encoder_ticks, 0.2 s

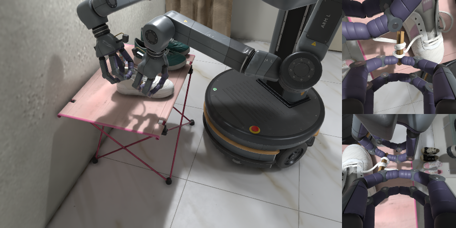R joints 50 26 -50 78 80 -89 -9, 687 -56 566, -16 48 -86, 70 67 25, 0, tips 22 -7 157, 22 7 158, -22 7 158, -22 -7 158. L joints 38 25 -58 102 46 -88 87, 607 -11 523, 10 -20 -97, -89 -46 0, 4, tips 22 12 156, 22 -11 157, -22 -6 155, -22 6 154. Torso joints 365. Camera 893 790 1196, -31 -66 -69, -90 44 -2
2621,2346,1477,2936,2960,1039,1943,0,22,-7,157,22,7,158,-22,7,158,-22,-7,158,2478,2329,1387,3209,2573,1045,3034,4,22,12,156,22,-11,157,-22,-6,155,-22,6,154,365

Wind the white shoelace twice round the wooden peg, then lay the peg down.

2637,2291,1460,2810,2970,1041,1792,0,22,-2,154,22,-2,153,-22,-2,153,-22,1,153,2509,2280,1348,3115,2558,1002,3038,0,22,-4,145,22,14,139,-22,14,140,-22,-14,141,365
